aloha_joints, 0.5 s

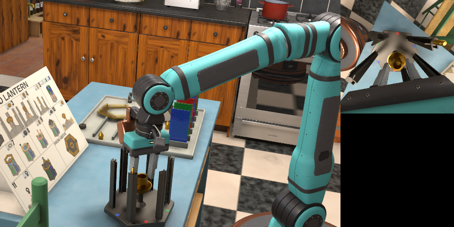R joints -13 -2 111 1 68 80, 618 128 119, 6 3 -100, 92 38 7, 43. Camera 789 1118 731, -21 -89 -39, -98 19 8
[-0.220, -0.041, 1.936, 0.015, 1.179, 1.392, 0.39]

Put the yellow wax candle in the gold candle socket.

[-0.219, -0.057, 1.868, 0.014, 1.264, 1.392, 0.39]
